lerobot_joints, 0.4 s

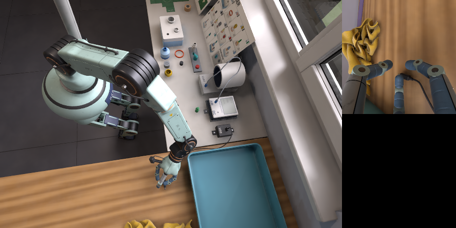R joints 31 51 90 -63 52 -40, 336 -456 47, -38 -66 -65, 32 56 -76, 28, tips 0 -22 147, 19 11 146, -19 11 146. Torso joints 198. Base. Camera 352 -428 913, 2 33 -94, 100 2 3
{"j1.pos": 31.0, "j2.pos": 50.9, "j3.pos": 89.7, "j4.pos": -63.1, "j5.pos": 51.5, "j6.pos": -40.4, "grip.pos": 20, "thumb_x.pos": 0.0, "thumb_y.pos": -22.5, "thumb_z.pos": 147.0, "index_x.pos": 19.0, "index_y.pos": 11.5, "index_z.pos": 146.2, "middle_x.pos": -18.8, "middle_y.pos": 11.4, "middle_z.pos": 146.4, "t1.pos": 198.1, "forward.pos": 0.0, "left.pos": 0.0, "turn_left.pos": 0.0}

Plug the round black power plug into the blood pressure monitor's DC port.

{"j1.pos": 30.8, "j2.pos": 47.2, "j3.pos": 100.4, "j4.pos": -82.6, "j5.pos": 42.5, "j6.pos": -32.5, "grip.pos": 20, "thumb_x.pos": 0.0, "thumb_y.pos": -22.6, "thumb_z.pos": 147.1, "index_x.pos": 18.9, "index_y.pos": 11.4, "index_z.pos": 146.2, "middle_x.pos": -18.7, "middle_y.pos": 11.4, "middle_z.pos": 146.4, "t1.pos": 198.0, "forward.pos": -0.1, "left.pos": 0.0, "turn_left.pos": 0.0}
